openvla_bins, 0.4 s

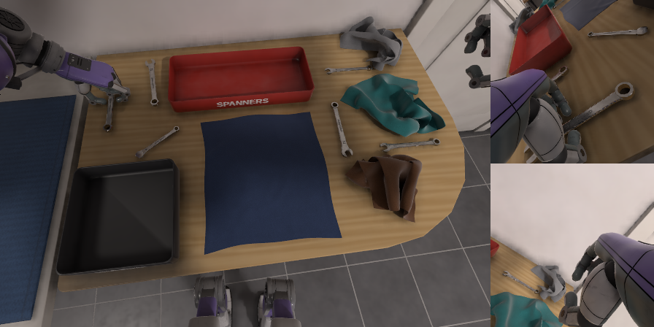R 363 -167 392, -4 -2 100, -9 -100 -2, 9, tips 17 30 106, 18 64 108, 6 43 75, -10 40 66. L -339 -156 615, -1 41 91, -99 13 -6, 13, tips 17 -27 107, 18 -66 107, 6 -43 75, -10 -40 66. Base. Head 0 66. Camera 494, 0 -41 -91

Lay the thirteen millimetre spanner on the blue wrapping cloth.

128 128 128 128 128 128 24 128 128 128 128 128 128 128 128 128 128 128 128 128 128 127 128 128 128 11 127 124 128 128 134 129 128 128 128 128 128 128 128 128 128 128 128
